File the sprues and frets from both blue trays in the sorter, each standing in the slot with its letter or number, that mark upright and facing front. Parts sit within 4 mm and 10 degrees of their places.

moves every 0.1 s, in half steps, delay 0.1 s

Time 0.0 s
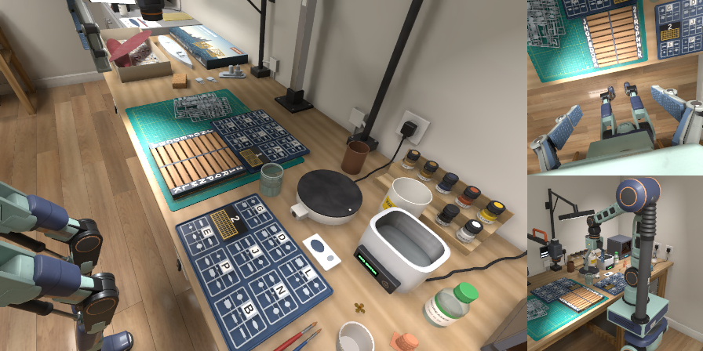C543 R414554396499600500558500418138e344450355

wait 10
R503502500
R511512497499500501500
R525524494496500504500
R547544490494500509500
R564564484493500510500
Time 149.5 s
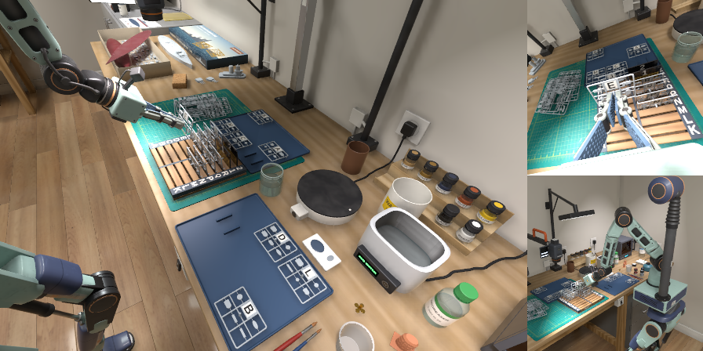C543 R442607418564561547555506417003e383479369

R494562513508506470500
R499556504505504476500
R502548501505502486500
R503538503
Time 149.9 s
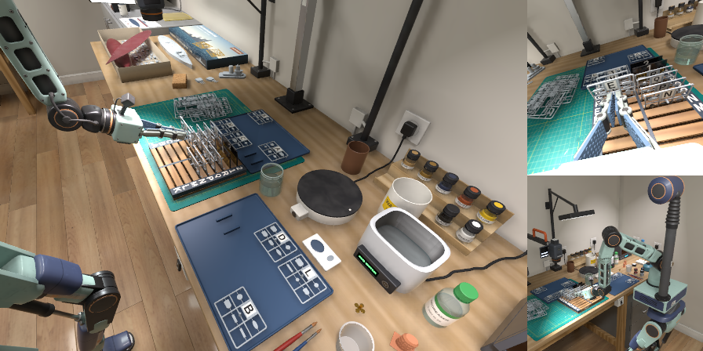C543 R441619419575546547553500415003e375500383

R503522503
hold
hold
hold
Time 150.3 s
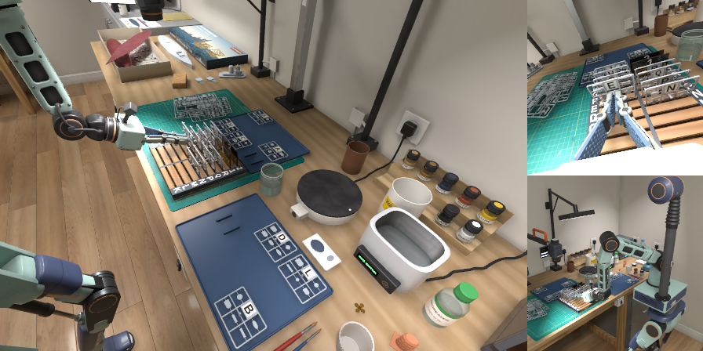C543 R442622420575546547553500415003e376503385

R498500499493500496500
R497500500486500495500
R497504500490502496500
R500510500
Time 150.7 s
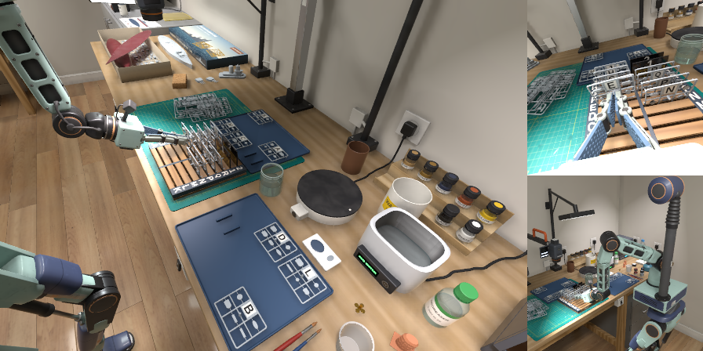C543 R441622420576547544553494415003e374502384

R499512502
R497510503
R499510502503500503500
R501512498506498505500
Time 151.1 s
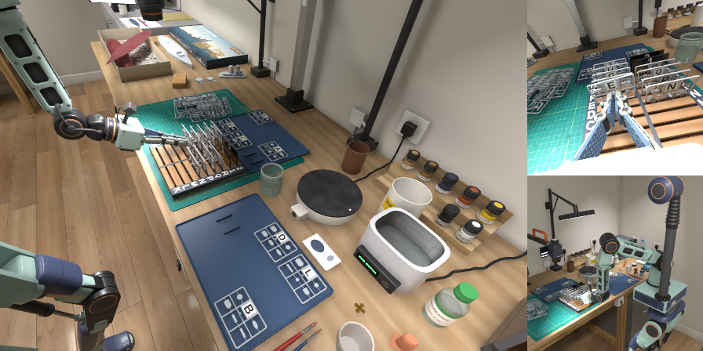C543 R441625420577547544552494415003e374505386

R503514497509498505500
R503514497507500504500
R500510497
hold
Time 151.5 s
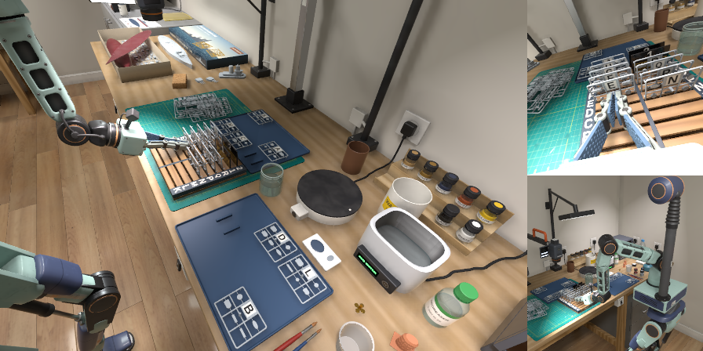C543 R441627420575547546553500415003e376507387

hold
hold
hold
hold
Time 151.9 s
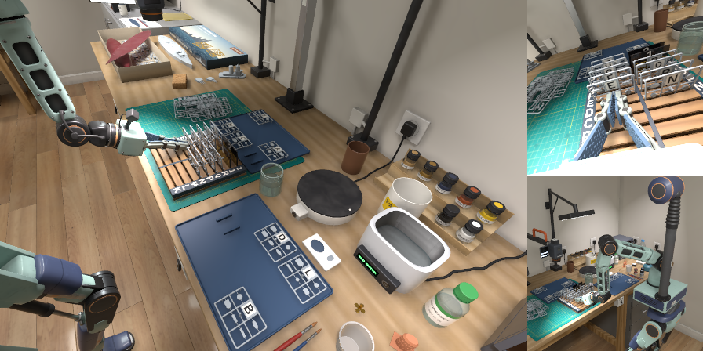C543 R441627419575546546553500415003e376507387

hold
hold
hold
hold
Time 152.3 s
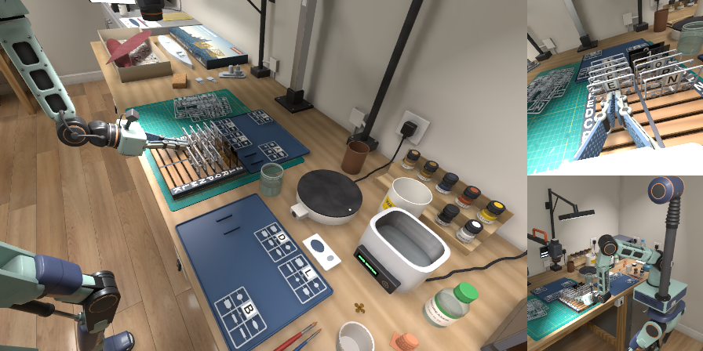C543 R441627419575546546553500415003e376507387

R501502498499500502510
R501502498499500502508
hold
hold
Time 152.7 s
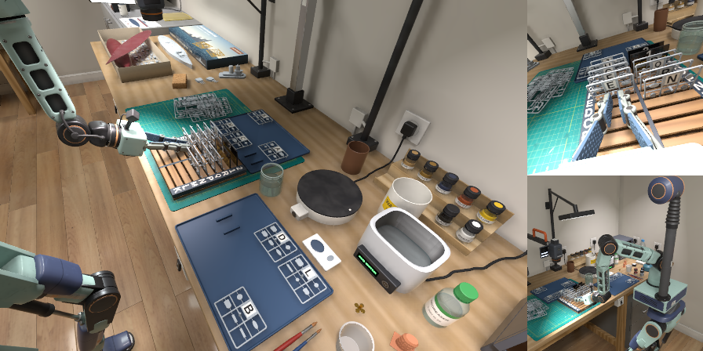C543 R441627419575547546553499415014e376507387

R496494499
R485486493
R485472490498500506500
R491460492494500513500
